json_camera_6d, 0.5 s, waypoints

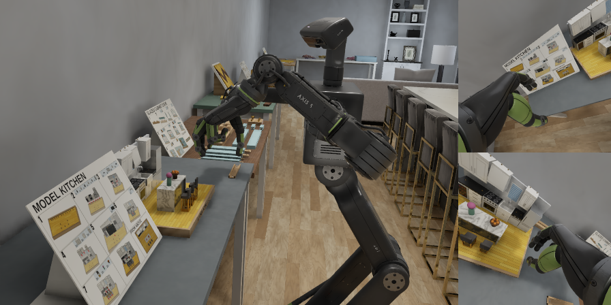R -89 -29 1620, -11 96 26, -96 -16 21, 19, tips 15 30 124, 24 64 126, 6 64 125, -10 40 66, -22 39 59. L -20 -5 1060, -3 96 28, 100 2 2, 71, tips 15 -3 125, 24 -90 125, 6 -90 126, -10 -40 66, -22 -39 60. Base. Camera 598, 4 -96 -28
{"right": {"position": [-0.089, -0.029, 1.620], "rotation": [-0.241, 0.230, -0.943, -0.965, -0.164, 0.207], "gripper": 0.019, "thumb": [0.015, 0.030, 0.124], "index": [0.024, 0.064, 0.126], "middle": [0.006, 0.064, 0.125], "ring": [-0.010, 0.040, 0.066], "little": [-0.022, 0.039, 0.059]}, "left": {"position": [-0.020, -0.005, 1.060], "rotation": [-0.014, -0.278, 0.960, 1.000, 0.023, 0.021], "gripper": 0.071, "thumb": [0.015, -0.003, 0.125], "index": [0.024, -0.090, 0.125], "middle": [0.006, -0.090, 0.126], "ring": [-0.010, -0.040, 0.066], "little": [-0.022, -0.039, 0.060]}, "base": [0.000, 0.000, 0.000]}

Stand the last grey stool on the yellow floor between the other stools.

{"right": {"position": [-0.032, -0.134, 1.780], "rotation": [-0.282, 0.243, -0.928, -0.956, -0.154, 0.250], "gripper": 0.020, "thumb": [0.015, 0.029, 0.124], "index": [0.024, 0.064, 0.126], "middle": [0.006, 0.064, 0.125], "ring": [-0.010, 0.040, 0.066], "little": [-0.021, 0.039, 0.059]}, "left": {"position": [-0.020, -0.004, 1.060], "rotation": [-0.015, -0.277, 0.961, 1.000, 0.023, 0.022], "gripper": 0.072, "thumb": [0.015, -0.004, 0.125], "index": [0.024, -0.090, 0.125], "middle": [0.006, -0.091, 0.125], "ring": [-0.010, -0.040, 0.065], "little": [-0.021, -0.039, 0.060]}, "base": [0.000, 0.000, 0.000]}
